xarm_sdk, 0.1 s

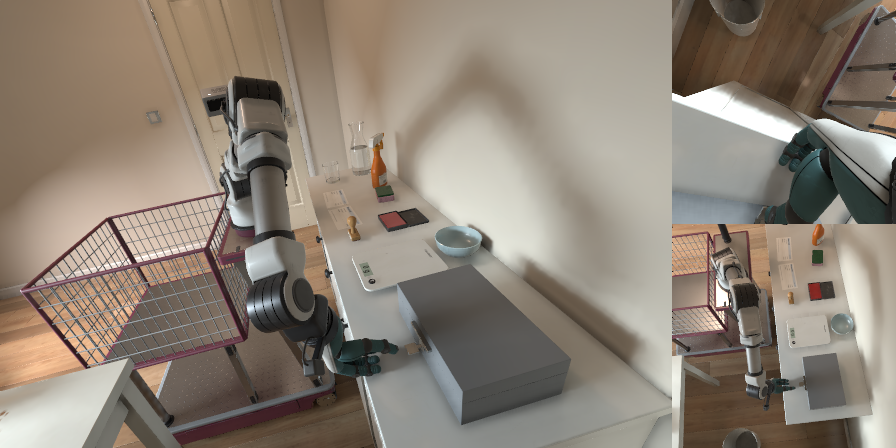R 514 -729 841, 88 0 -47, -44 33 -83, 52, tips 14 13 124, 22 79 125, 4 80 125, -12 78 122. Camera 445 -1082 1304, 9 88 -46, 97 -18 -17
arm.set_servo_cartesian([514.4, -728.9, 840.8, -119.3, 17.0, -99.2])
arm.set_gripper_position(457)
arm.move_thumb(14.2, 12.6, 123.5)
arm.move_index(21.9, 78.7, 125.0)
arm.move_middle(3.9, 79.7, 124.9)
arm.move_ring(-12.4, 77.6, 121.7)

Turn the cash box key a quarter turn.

arm.set_servo_cartesian([479.0, -728.4, 862.7, -118.5, 11.8, -96.2])
arm.set_gripper_position(456)
arm.move_thumb(14.2, 13.2, 123.5)
arm.move_index(21.1, 79.4, 125.0)
arm.move_middle(3.9, 81.4, 124.9)
arm.move_ring(-12.2, 80.2, 121.2)
